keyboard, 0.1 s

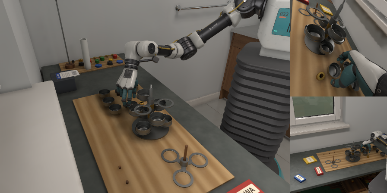R -63 483 756, 0 100 0, -28 0 -96, 66, tips 15 6 124, 24 87 125, 6 87 125, -9 40 66, -21 39 59. Base. Camera 1320, 0 52 85, 100 0 0

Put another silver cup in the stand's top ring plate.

> f6
